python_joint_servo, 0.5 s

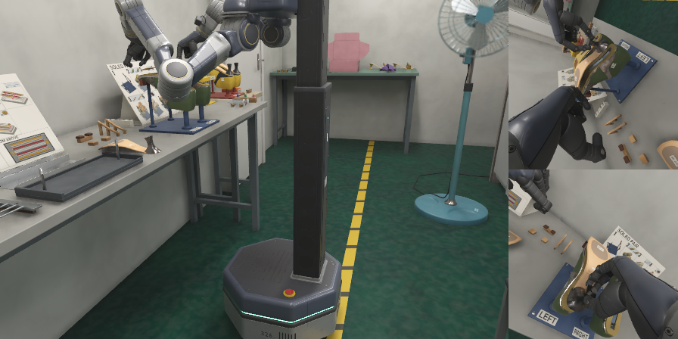R joints 6 111 -82 115 71 -100 106, 376 36 1110, 10 1 -100, 100 1 10, 13, tips 15 32 123, 24 60 125, 5 59 125, -10 43 56, -22 42 51. L joints 66 69 -49 103 97 -91 -68, 464 254 1121, 50 0 -87, 0 100 0, 30, tips 16 -16 107, 16 -78 108, 7 -44 74, -10 -40 66, -22 -39 59. Torso joints 600. Base. Camera -380 1421 1203, 31 -89 -32, -95 -32 -3
right.servo_j([0.111, 1.932, -1.439, 2.005, 1.238, -1.752, 1.846])
right.gripper.move(0.013)
right.move_thumb(0.015, 0.032, 0.123)
right.move_index(0.024, 0.060, 0.125)
right.move_middle(0.005, 0.059, 0.125)
right.move_ring(-0.010, 0.043, 0.056)
right.move_little(-0.022, 0.042, 0.051)
left.servo_j([1.157, 1.210, -0.860, 1.804, 1.699, -1.588, -1.180])
left.gripper.move(0.030)
left.move_thumb(0.016, -0.016, 0.107)
left.move_index(0.016, -0.078, 0.108)
left.move_middle(0.007, -0.044, 0.074)
left.move_ring(-0.010, -0.040, 0.066)
left.move_little(-0.022, -0.039, 0.059)
torso.move(0.600)
base.move(0.000, 0.000, 0.000)

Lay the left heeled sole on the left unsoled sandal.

right.servo_j([0.090, 1.921, -1.460, 1.998, 1.219, -1.747, 1.861])
right.gripper.move(0.001)
right.move_thumb(0.016, 0.048, 0.118)
right.move_index(0.022, 0.050, 0.121)
right.move_middle(0.005, 0.051, 0.121)
right.move_ring(-0.010, 0.043, 0.055)
left.servo_j([1.157, 1.211, -0.859, 1.803, 1.700, -1.588, -1.180])
left.move_little(-0.021, -0.039, 0.059)
